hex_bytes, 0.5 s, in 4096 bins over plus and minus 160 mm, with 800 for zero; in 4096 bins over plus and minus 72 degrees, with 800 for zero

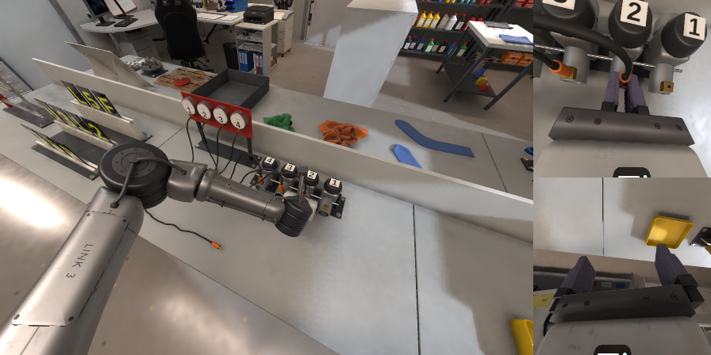R 526 271 66, 0 100 0, 99 0 -11, 94. L 118 504 306, 32 66 68, 90 0 -43, 13. Head 7 52. Camera 1410, 0 79 62, 100 0 0

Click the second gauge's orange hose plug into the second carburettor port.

8017FF80080080080000081F8037FA7FC7FF7FBFFF800800
